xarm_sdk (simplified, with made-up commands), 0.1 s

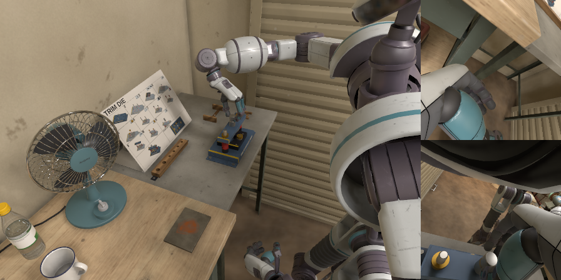R 457 -389 1028, -4 2 -100, -90 43 4, 27, tips 21 34 153, 34 82 154, 9 82 154. L 221 25 778, -20 -90 -39, -87 -2 49, 40, tips 21 -27 153, 30 -88 155, 6 -88 154. Base. Camera 211 596 1695, 26 -74 -62, -95 -31 -4
right.set_servo_cartesian([457.1, -389.3, 1028.2, 177.6, 0.0, -115.8])
right.set_gripper_position(196)
right.move_thumb(21.5, 34.1, 152.7)
right.move_index(33.5, 82.0, 154.1)
right.move_middle(8.7, 81.8, 154.0)
left.set_servo_cartesian([220.7, 25.1, 777.7, 129.0, -51.3, -45.0])
left.set_gripper_position(288)
left.move_thumb(21.3, -27.3, 153.1)
left.move_index(29.7, -88.0, 154.9)
left.move_middle(5.9, -88.1, 154.4)
base.move(0.0, 0.0, 0.0)

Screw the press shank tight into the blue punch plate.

right.set_servo_cartesian([457.3, -389.7, 1028.2, 177.6, 0.0, -118.1])
right.set_gripper_position(145)
right.move_thumb(21.5, 38.1, 152.7)
right.move_index(33.5, 79.0, 154.1)
right.move_middle(8.7, 77.9, 154.0)
left.set_servo_cartesian([220.6, 25.0, 777.8, 129.0, -51.3, -45.0])
left.move_thumb(20.7, -27.1, 153.1)
base.move(0.1, -0.1, 0.0)
